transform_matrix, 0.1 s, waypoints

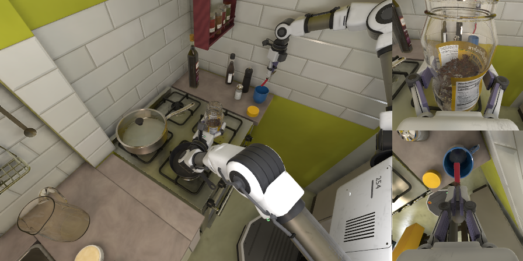R 544 -561 201, 0 0 -100, -51 -86 0, 5. L 640 -143 175, 8 -100 -2, -100 -8 0, 76. Camera 424 315 773, 34 -50 -80, -84 -54 -2
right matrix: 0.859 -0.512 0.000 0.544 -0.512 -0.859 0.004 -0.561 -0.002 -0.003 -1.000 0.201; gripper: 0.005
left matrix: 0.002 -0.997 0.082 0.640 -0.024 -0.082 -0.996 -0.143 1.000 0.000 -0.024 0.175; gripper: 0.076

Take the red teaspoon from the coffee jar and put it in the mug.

right matrix: 0.857 -0.515 -0.003 0.544 -0.515 -0.857 0.008 -0.561 -0.007 -0.005 -1.000 0.143; gripper: 0.003
left matrix: 0.002 -0.997 0.081 0.639 -0.022 -0.081 -0.996 -0.142 1.000 0.000 -0.022 0.176; gripper: 0.066
